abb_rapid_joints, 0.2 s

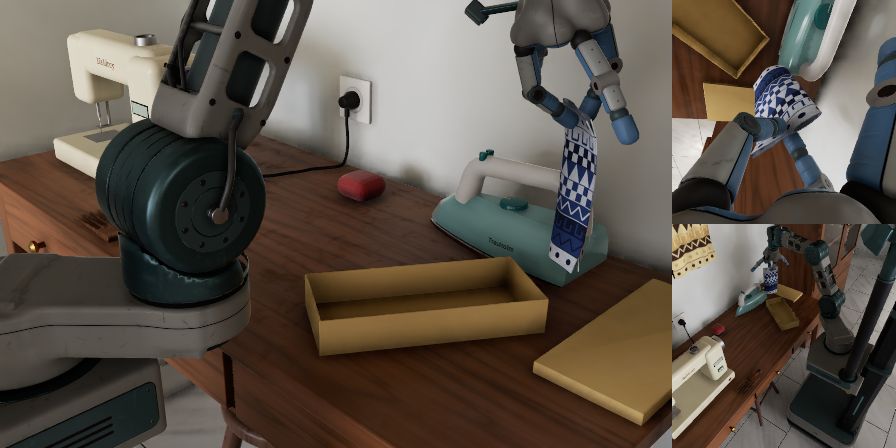R joints 44 -41 21 73 24 69 5, 653 -216 259, 26 -17 -95, 80 -51 31, 1, tips 0 -9 157, 122 0 140, 0 11 157, -114 0 145. Torso joints 507. Camera -127 -642 488, 62 67 -40, 73 -68 -1
MoveAbsJ [44.4,-40.8,20.9,72.8,24.5,68.7,5.1], vmax, fine, tool0;
g_MoveTo 0.8;
Set_thumb [0.0,-8.5,157.3];
Set_index [121.9,0.0,139.6];
Set_middle [0.0,11.2,156.7];
Set_ring [-114.0,0.0,145.4];
Set_torso [506.7];

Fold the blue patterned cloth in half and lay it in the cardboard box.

g_MoveTo 0.0;
Set_thumb [0.0,-1.8,153.7];
Set_index [122.1,0.0,139.4];
Set_middle [0.0,4.3,153.6];
Set_ring [-113.8,0.0,145.6];
